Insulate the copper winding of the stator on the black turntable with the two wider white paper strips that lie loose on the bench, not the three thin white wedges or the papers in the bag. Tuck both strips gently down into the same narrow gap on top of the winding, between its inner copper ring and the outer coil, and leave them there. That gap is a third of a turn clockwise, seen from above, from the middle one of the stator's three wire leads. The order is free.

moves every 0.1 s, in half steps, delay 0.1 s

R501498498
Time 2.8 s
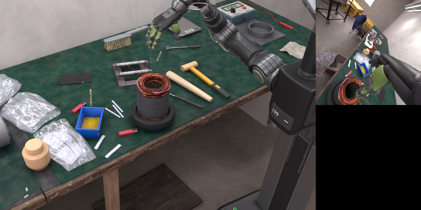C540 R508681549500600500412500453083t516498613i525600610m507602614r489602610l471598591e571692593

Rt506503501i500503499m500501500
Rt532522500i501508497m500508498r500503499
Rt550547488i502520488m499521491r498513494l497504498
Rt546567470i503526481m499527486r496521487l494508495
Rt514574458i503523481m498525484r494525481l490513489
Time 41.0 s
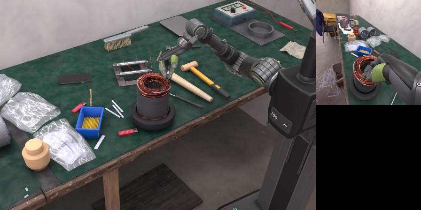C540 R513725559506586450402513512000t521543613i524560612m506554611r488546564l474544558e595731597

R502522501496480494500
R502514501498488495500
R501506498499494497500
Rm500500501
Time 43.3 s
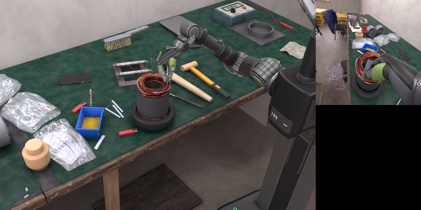C540 R513728560514584448401517500000t522546612i525561612m506554612r488546564l474544558e595731597

R497496503471502491500m501503499e497512492
R498494499472510494500
R498500493480516497500m500499501
R499504491487518499500
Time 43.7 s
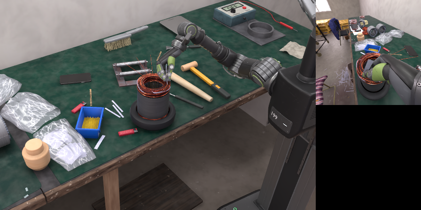C540 R513727560515572432402522501000t522546612i525561612m507557611r488546564l474544558e595734595

R500510494495512502500m499498500
R501512496m499498500
R501516498m499499501
R503520499501500498500
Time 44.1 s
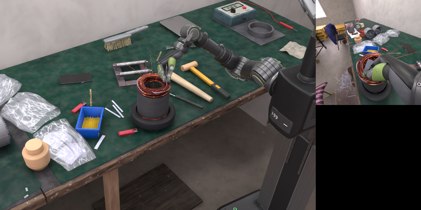C540 R513728559510570429402520506000t522546612i525561612m506553610r488546564l474544558e597736595

R505518498m499503503
R510518497m500507504
R511520498m500511505
R512520496m501513505
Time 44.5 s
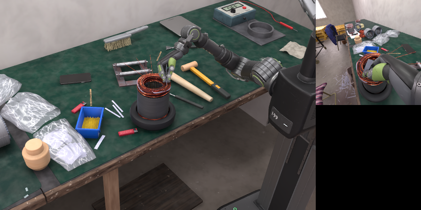C540 R513728559509570429402519506000t522546612i525561612m506552611r488546564l474544558e598736594

Rm502514505
Rm502513504
R501522496m501511504
Rm499508503
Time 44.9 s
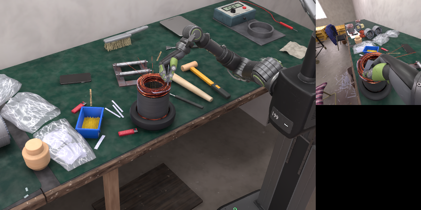C540 R514728559509570429402519506000t522546612i525561612m507557613r488546564l474544558e599737594

Rm498504503
Rm498501502
Rm498499501
Rm498498500
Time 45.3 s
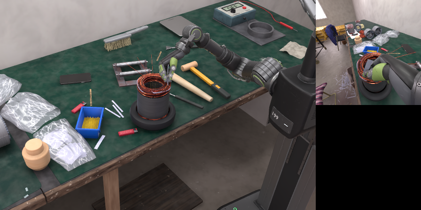C540 R514728559509570429402519506000t522546612i525561612m506556613r488546564l474544558e599737594

Rm498498499
Rm499499499
Rm500500499
Rm501502500
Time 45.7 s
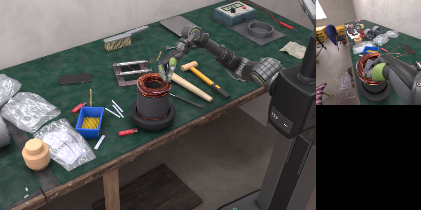C540 R513728559509570429402519506000t522546612i525561612m505553611r488546564l474544558e599737594

Rm502504501
R507520494500504494500m502505503e507512494
R507518494502514494500m502505503
R505518491509520493500m501503503
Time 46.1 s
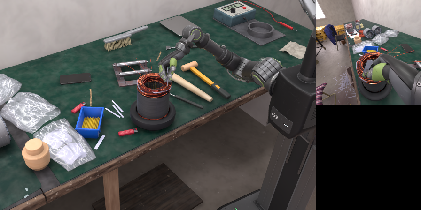C540 R514728559508570429402519508000t522546612i525561612m507554610r488546564l474544558e599737594

R504518491515522493500m499502503
R501518492515516493500m498500502
hold
Rm498499501
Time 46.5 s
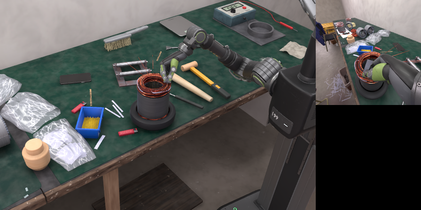C540 R514728558500575434404519522000t522546612i525561612m507554612r488546564l474544558e601737594

R503520499500500494500m498500500
R505520498
Rm499503499
Rm500504500
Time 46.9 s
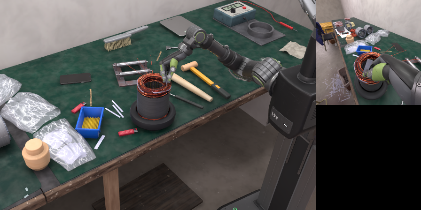C540 R513728559500575434405519523000t522546612i525561612m505553611r488546564l474544558e600737595

R506520496502500494500m501505500
R504520495509496493500m502505502
R503520493516494491500m502505503
R502518490521492491500m501501502
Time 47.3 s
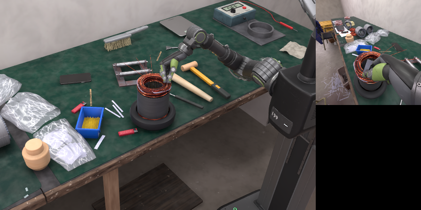C540 R514729559501578437405519522000t522546612i525561612m507555610r488546564l474544558e600736595

R502518490519494490500m499498501
R503518493512496492500m498495500
Rm498494499
hold
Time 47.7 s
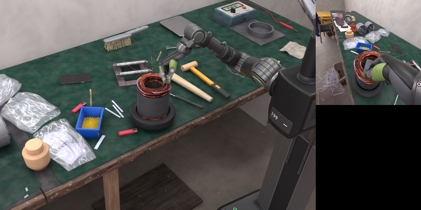C540 R513729558505583445404520522000t522546612i525561612m506552610r488546564l474544558e597732597

Rm500497501
Rm501501502
Rm502505504
R510518495t499497501i500502501m503510505
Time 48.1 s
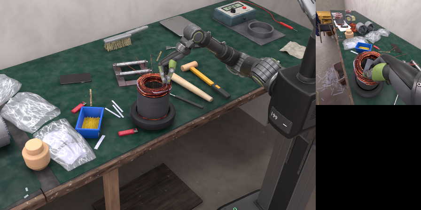C540 R513729558505584445404520522000t522546612i525561612m506550610r488546564l474544558e597732597

Rm504512504
Rm502511503
Rm499510502
hold
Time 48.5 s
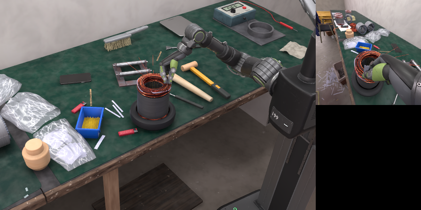C540 R514729558505584445404520522000t522544613i525561612m508556612r488546564l474544558e597732597

R499520497m498506502
Rm498504503
Rm498500502
Rm498497501
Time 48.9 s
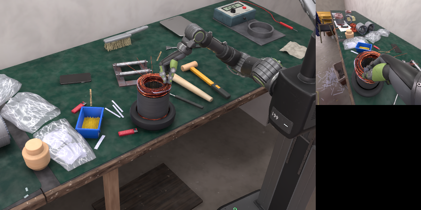C540 R514728558505584445404520522000t521543613i525561612m506555611r488546564l474544558e597732597

Rm499497501
hold
Rm501502502
Rm502506503
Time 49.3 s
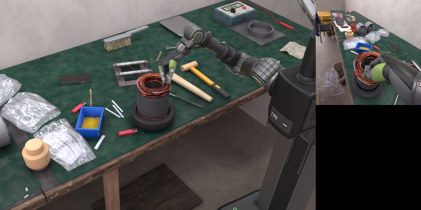C540 R513729558505584445404520522000t521543613i525561612m505551610r488546564l474544558e597732597

Rm503509504
Rm504512505
R506516496m503513504
R504514495m500513504
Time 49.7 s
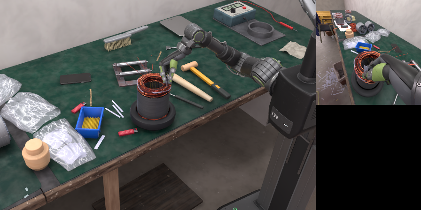C540 R514729558505584445404520522000t521543613i525561612m508554612r488546564l474544558e597732597

R501510496
R499508497m498508503
R498508499m498504503
Rm498500502
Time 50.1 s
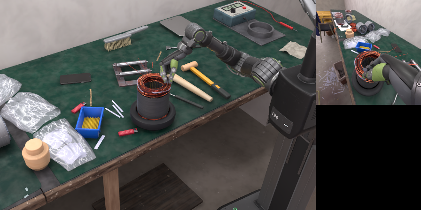C540 R514728558506583445405521522000t521543613i525561612m507558612r488546564l474544558e597732597

Rm498497501
R501510496m499495499
Rm500494497
Rm500494496
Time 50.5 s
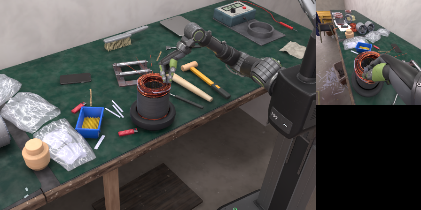C540 R513728558506583445405521522000t521543613i525561612m505555613r488546564l474544558e596731597

Rt495494500i497502500m500489481
R508504501t495489500i495506501m501495460
R511496506i496507501m501503455
R511484517i497507501m501507476
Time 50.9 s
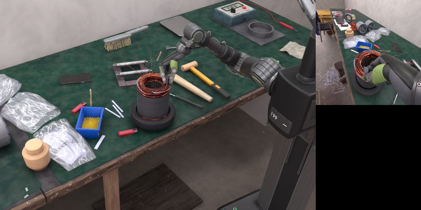C540 R514729558507583445405522521001t518537614i522563613m506545583r488546564l474544558e597731597

R510474523i497504500m500503496
R511460532m500498502
R513448535m500498502
R513438533
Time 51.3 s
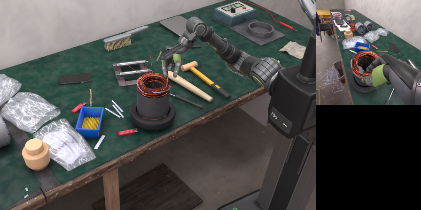C540 R516723564507583445405522522011t517532613i518568613m506551570r488546564l474544558e597731597

R512438526
R507458515e491476507
hold
hold
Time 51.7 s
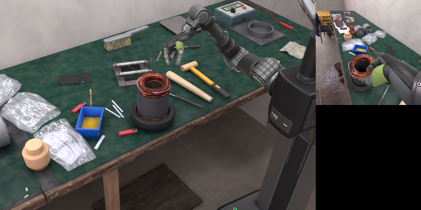C540 R518713569507583445405522522011t517532613i518569613m506550571r488546564l474544558e593727598

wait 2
Ri500499500
Rt505502500i500504500m500500501
Rt526512496i500524499m499502514r500500507l500500502
Rt541527485i502547489m498529537r498510529l499500513
Rt539541471i507553478m497572531r495546541l492521532
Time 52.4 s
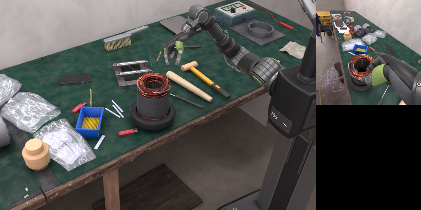C540 R518713569507583445405522521011t525535613i518575613m506550574r488546565l474544558e594726599

Rt518547463i509540475m499585505r494580520l486557525
Rt497538469i507520484m500563483r495577494l485567504
R501498498t490522482i505508492
Rm501509492
